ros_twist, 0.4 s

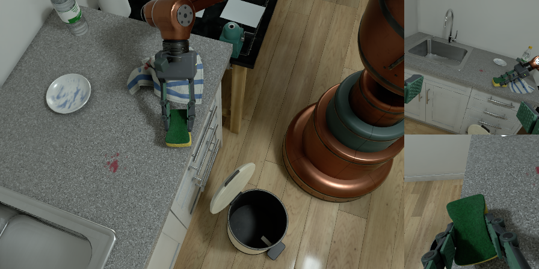R 449 -574 962, 67 20 -71, 29 -96 0, 44. L 624 9 1321, 12 -93 -35, -99 -11 -4, 138. Camera 754 -343 1747, -34 -19 -92, -34 94 -6

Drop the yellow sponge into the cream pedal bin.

right_twist: {linear: {x: 0.025, y: 0.106, z: 0.103}, angular: {x: 0.00, y: 0.00, z: 0.00}}
right_gripper: {position: 0.042}
left_twist: {linear: {x: 0.000, y: 0.000, z: 0.000}, angular: {x: 0.00, y: 0.00, z: 0.00}}
left_gripper: {position: 0.138}
